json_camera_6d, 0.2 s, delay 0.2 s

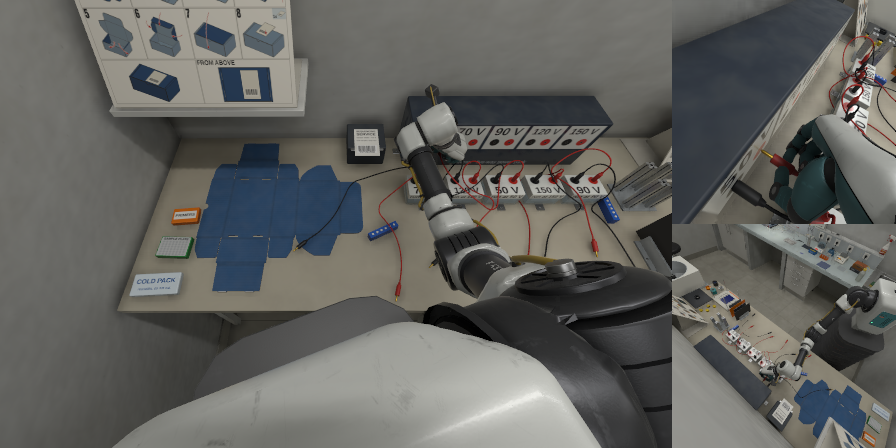R 300 -207 833, -14 20 97, 98 -9 16, 0, tips 20 38 105, 19 58 106, 6 45 62, -10 43 56, -23 42 51. Base. Head -20 60. Camera 714, 0 -49 -87
{"arm": {"position": [0.300, -0.207, 0.833], "rotation": [-0.118, -0.976, 0.183, 0.983, -0.088, 0.162], "gripper": 0.000, "thumb": [0.020, 0.038, 0.105], "index": [0.019, 0.058, 0.106], "middle": [0.006, 0.045, 0.062], "ring": [-0.010, 0.043, 0.056], "little": [-0.023, 0.042, 0.051]}, "base": [0.000, 0.000, 0.000], "head": [-0.350, 1.051]}

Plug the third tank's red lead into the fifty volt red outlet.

{"arm": {"position": [0.299, -0.212, 0.835], "rotation": [-0.115, -0.976, 0.182, 0.983, -0.086, 0.162], "gripper": 0.000, "thumb": [0.022, 0.053, 0.096], "index": [0.022, 0.043, 0.097], "middle": [0.006, 0.045, 0.062], "ring": [-0.010, 0.043, 0.056], "little": [-0.022, 0.042, 0.051]}, "base": [0.000, 0.000, 0.000], "head": [-0.350, 1.051]}
